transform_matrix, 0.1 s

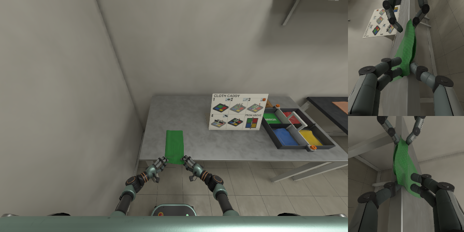R 426 -64 812, 65 73 -22, 31 1 95, 14, tips 0 -15 144, 12 17 146, -12 16 146. L 419 57 810, 64 -74 -21, -31 0 -95, 14, tips 0 16 145, 12 -16 146, -12 -14 146. Base. Head 0 49. Camera 130 0 1610, 66 0 -75, 0 -100 0
right matrix: -0.694 0.310 0.650 0.426 0.685 0.006 0.729 -0.064 0.222 0.951 -0.216 0.812; gripper: 0.014; thumb: 0.000 -0.015 0.144; index: 0.012 0.017 0.146; middle: -0.012 0.016 0.146
left matrix: -0.704 -0.307 0.640 0.419 -0.674 0.004 -0.739 0.057 0.225 -0.952 -0.210 0.810; gripper: 0.014; thumb: 0.000 0.016 0.145; index: 0.012 -0.016 0.146; middle: -0.012 -0.014 0.146
base: 0.000 0.000 0.000
head: 0.000 0.849

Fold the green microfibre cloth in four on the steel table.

right matrix: -0.694 0.310 0.649 0.427 0.685 0.006 0.729 -0.064 0.222 0.951 -0.217 0.810; gripper: 0.013; thumb: 0.000 -0.015 0.145; index: 0.012 0.014 0.147; middle: -0.012 0.014 0.147
left matrix: -0.704 -0.308 0.640 0.424 -0.674 0.005 -0.739 0.057 0.224 -0.951 -0.211 0.811; gripper: 0.003; thumb: 0.000 0.007 0.142; index: 0.012 -0.009 0.144; middle: -0.012 -0.006 0.144
